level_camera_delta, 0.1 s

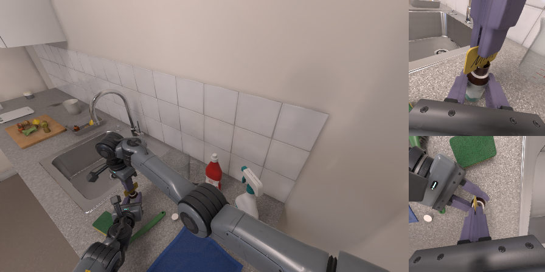R -295 562 421, 0 100 0, -83 0 55, 1. L -295 639 426, -15 35 93, 99 0 16, 34. Base. Camera 693, 0 60 80, 100 0 0

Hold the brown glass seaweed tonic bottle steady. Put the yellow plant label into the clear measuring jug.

R499486501500499500499 L500516497496501499466 B500500500
